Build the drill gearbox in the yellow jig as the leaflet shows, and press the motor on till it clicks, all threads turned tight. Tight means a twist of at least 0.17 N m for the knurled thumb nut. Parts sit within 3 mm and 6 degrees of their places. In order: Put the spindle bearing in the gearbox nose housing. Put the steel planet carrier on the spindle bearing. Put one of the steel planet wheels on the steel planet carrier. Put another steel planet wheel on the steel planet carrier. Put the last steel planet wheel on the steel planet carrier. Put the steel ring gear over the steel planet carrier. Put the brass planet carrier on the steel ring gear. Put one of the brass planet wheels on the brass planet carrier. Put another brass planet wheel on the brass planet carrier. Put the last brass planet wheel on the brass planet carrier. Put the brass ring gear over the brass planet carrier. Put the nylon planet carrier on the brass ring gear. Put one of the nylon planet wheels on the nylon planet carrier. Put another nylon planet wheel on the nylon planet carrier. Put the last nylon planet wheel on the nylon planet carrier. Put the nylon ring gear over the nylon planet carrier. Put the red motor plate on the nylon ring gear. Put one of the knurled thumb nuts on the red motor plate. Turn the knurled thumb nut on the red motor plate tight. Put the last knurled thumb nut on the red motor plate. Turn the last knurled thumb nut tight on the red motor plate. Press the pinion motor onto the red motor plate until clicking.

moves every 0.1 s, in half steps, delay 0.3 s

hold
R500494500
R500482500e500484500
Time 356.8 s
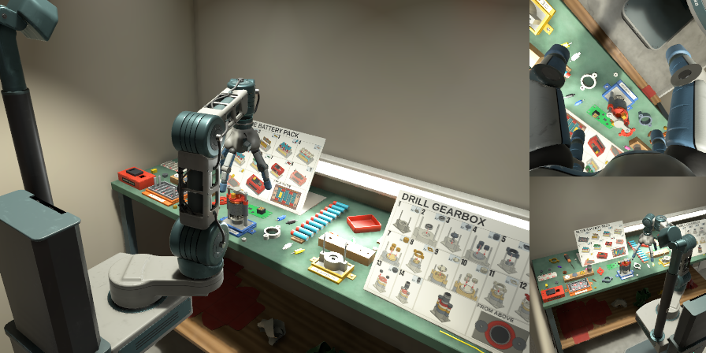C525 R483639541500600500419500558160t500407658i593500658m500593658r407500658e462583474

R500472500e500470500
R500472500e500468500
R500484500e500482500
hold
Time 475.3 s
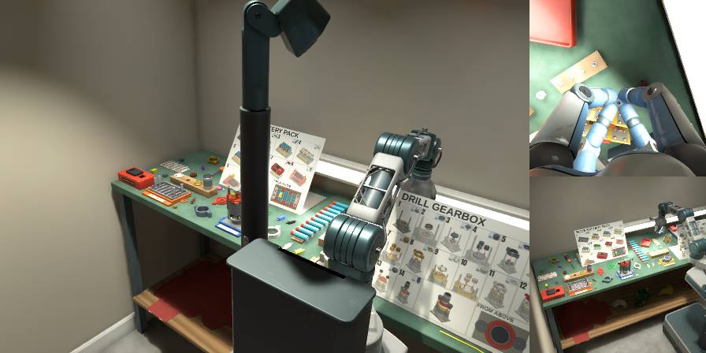C525 R626685558500600500591500459011t500486658i515500658m500516658r485500658e584603501

R438484497500472500500
R426480497500468500500
R418478496500464500500
R418478496500464500500
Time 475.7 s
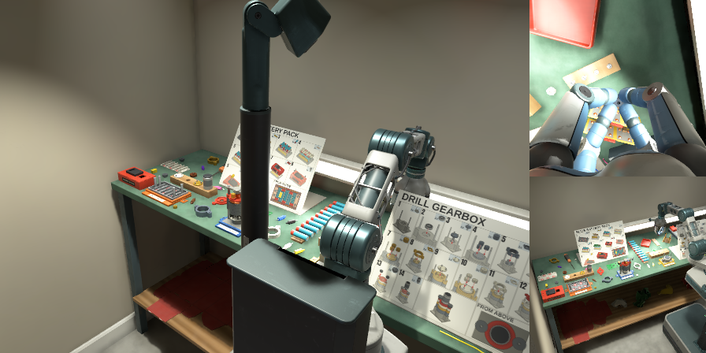C525 R619683557500600501595500469011t500486658i515500658m500516658r485500658e579601500

R422480495498464500500
R434482496498470500500
R444486497498476500500
R458488497500482502500
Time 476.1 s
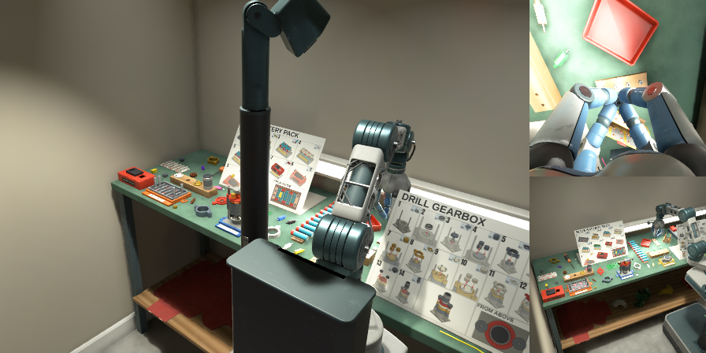C525 R602678557500600501600500494011t500486658i515500658m500516658r485500658e568594497

R472492499500486502500
R488496499
R494500499
hold
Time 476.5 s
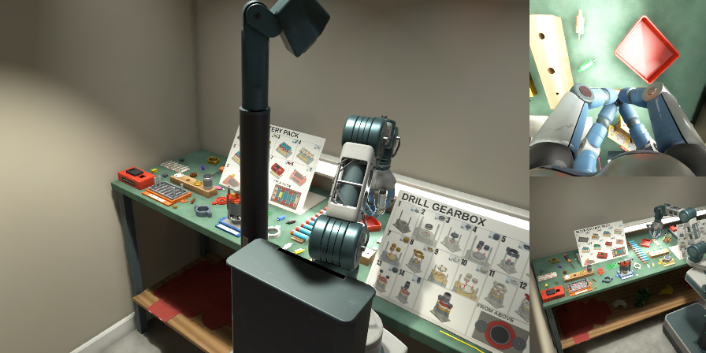C525 R591675556500600501599500511011t500486658i515500658m500516658r485500658e560590494

hold
hold
B496500500
B483500498
B468500496
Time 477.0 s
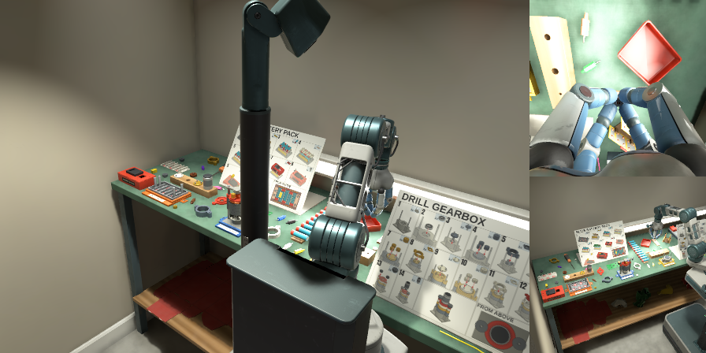C525 R590675556500600501599500513011t500486658i515500658m500516658r485500658e559589493

B457500495
B454500494
B460500495
B474500496
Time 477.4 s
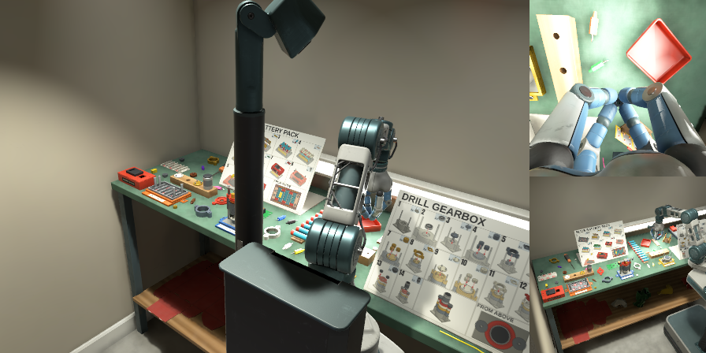C525 R586676550500600500599500512011t500486658i515500658m500516658r485500658e555589488

hold
hold
hold
hold
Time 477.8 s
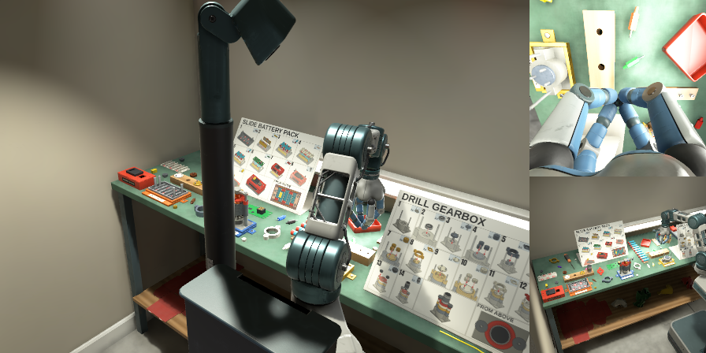C525 R577675536500600501599500511011t500486658i515500658m500516658r485500658e546589474

hold
hold
hold
hold
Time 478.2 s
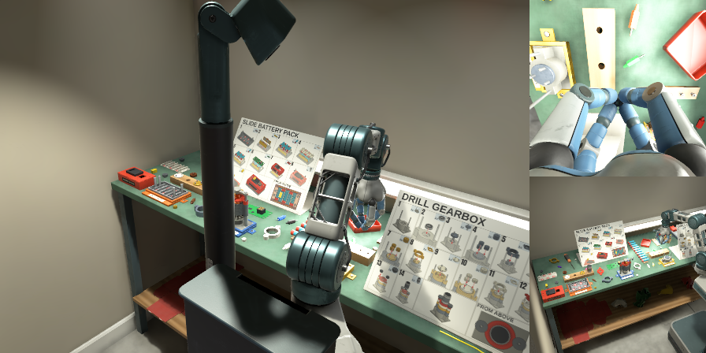C525 R578675536500600501599500511011t500486658i515500658m500516658r485500658e546589474

R489496491
R476490480
R461484466
R452480457500502500500
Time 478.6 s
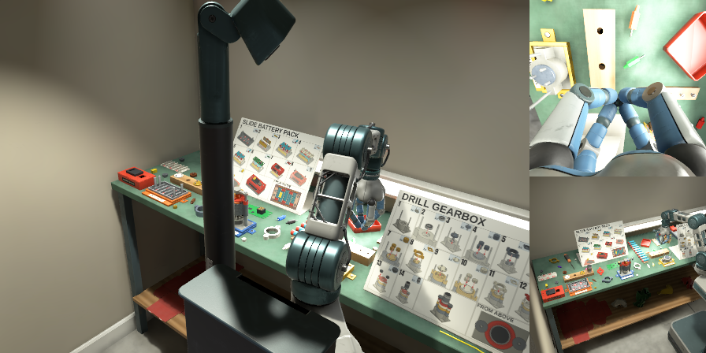C525 R578675536500600501599500511011t500486658i515500658m500516658r485500658e546589474

R441476450
R435472445
R433474443
R437478446498502500500
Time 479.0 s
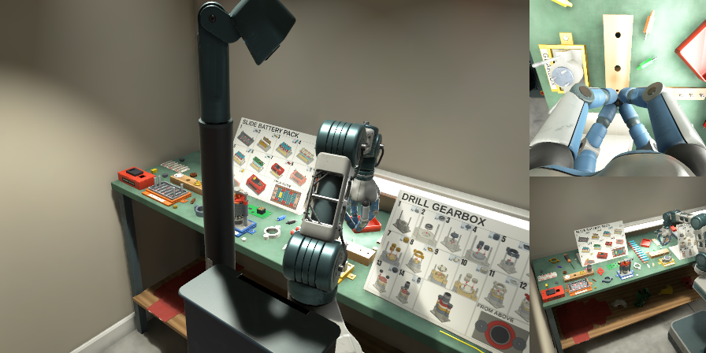C525 R570673530500600501599500511011t500486658i515500658m500516658r485500658e540585468

R449486451
R460492456
R471498465
R480500474
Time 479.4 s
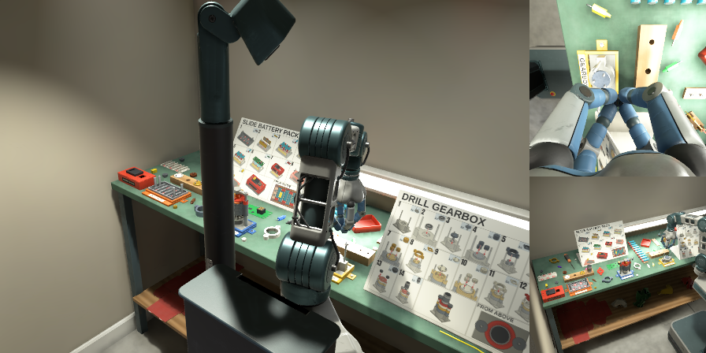C525 R557667518500600501599500510011t500486658i515500658m500516658r485500658e529579455

R489500485
hold
hold
hold
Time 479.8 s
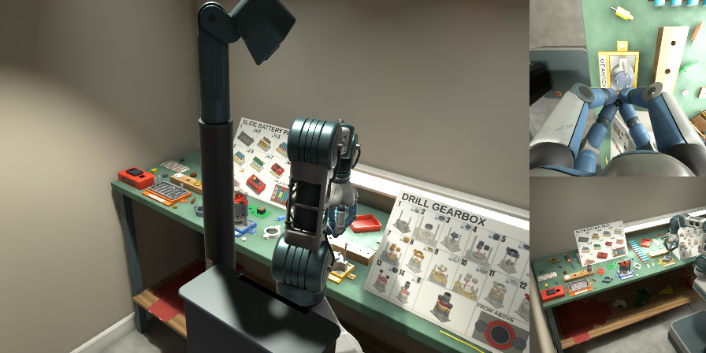C525 R550667510500600501600500510011t500486658i515500658m500516658r485500658e523578447

R502520502
R502542502
R502552502
R502548502
